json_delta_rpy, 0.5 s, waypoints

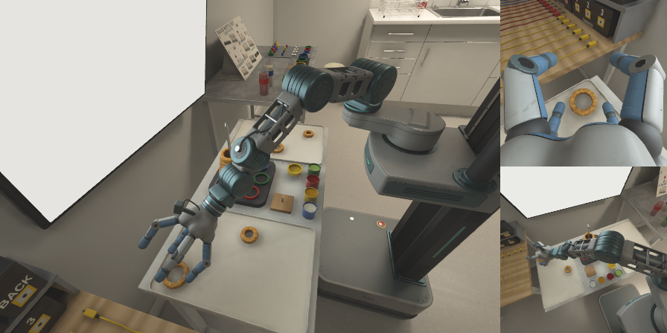R 652 534 90, 48 74 -47, 41 -66 -62, 122, tips 0 -70 157, 70 0 157, 0 71 158, -70 0 157. Base. Camera 350 716 632, 25 -69 -67, -96 -29 -6

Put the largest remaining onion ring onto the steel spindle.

{"arm": {"position": {"x": 8.1, "y": 13.5, "z": -29.8}, "rotation": {"roll": 0.1, "pitch": -0.1, "yaw": 0.0}, "grip": 0.63, "thumb": {"thumb_x": 0.0, "thumb_y": 12.0, "thumb_z": 0.0}, "index": {"index_x": -12.0, "index_y": 0.0, "index_z": 0.0}, "middle": {"middle_x": 0.0, "middle_y": -12.0, "middle_z": 0.0}, "ring": {"ring_x": 12.0, "ring_y": 0.0, "ring_z": 0.0}}, "base": {"forward": 0.1, "left": 0.0, "turn_left": 0.0}}
